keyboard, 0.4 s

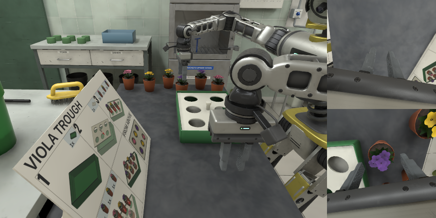R 97 352 1021, 0 100 0, -15 0 99, 80. L 149 315 340, 0 100 0, -100 0 0, 25. Base. Camera 466, 0 47 88, 100 -1 0

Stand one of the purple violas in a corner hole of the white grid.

R> f49 x3
